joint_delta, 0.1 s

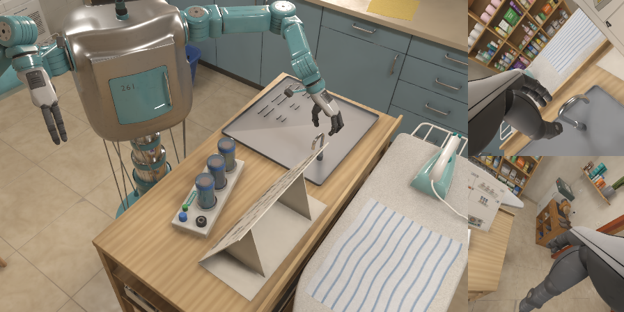R joints 106 52 -51 108 81 -112 49, 442 -273 443, 0 0 -100, 100 0 0, 96, tips 15 -12 123, 21 106 124, 4 106 125. L joints 83 81 -82 102 56 -65 53, 489 508 163, -3 6 -100, -90 -44 0, 42, tips 15 -18 124, 24 -76 126, 7 -75 126. Torso joints 364. Base. Camera 1342 -221 1142, -63 29 -72, 43 90 0

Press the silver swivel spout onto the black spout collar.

L468498486496472539522488t500494500i500506500m500506500 B500500500
